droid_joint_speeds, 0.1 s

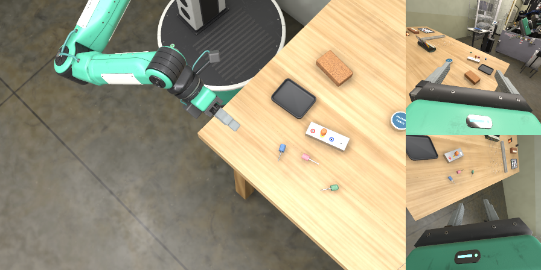R joints 32 65 -5 114 -108 77 -66, 603 -432 245, 71 24 -66, 69 -4 72, 48. L joints 20 14 -2 141 -126 80 -9, 499 116 242, 64 -74 -21, -76 -65 -3, 110. Torso joints 601. Camera 935 -666 1349, -30 14 -94, 64 77 -9

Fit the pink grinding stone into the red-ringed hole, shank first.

[0.75, -0.52, -0.96, -0.43, -0.44, 0.30, -1.43, 0.70, -0.03, 0.00, 0.00, 0.01, 0.00, -0.02, -0.02, 0.00, 0.009]
